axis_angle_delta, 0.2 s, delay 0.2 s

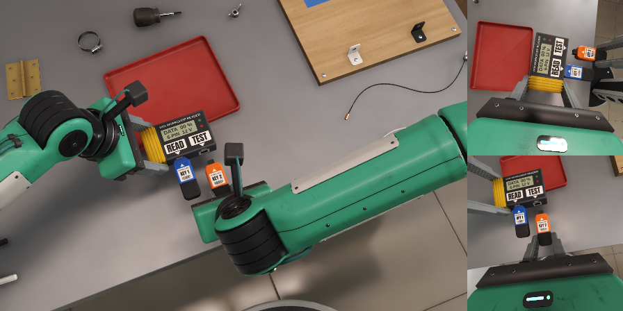R 347 246 908, 43 27 -86, 53 -85 0, 27. L 399 376 905, 27 -42 -87, -84 -54 0, 65. Camera 128 186 1740, 32 7 -94, 22 -98 1

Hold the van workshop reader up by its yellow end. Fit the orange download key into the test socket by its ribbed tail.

right position: 0.8 1.0 0.0; rotation: 0.13 -0.99 0.01 0.4; gripper: 0.0
left position: 0.0 0.0 0.0; rotation: -0.94 -0.35 0.03 0.1; gripper: 5.5
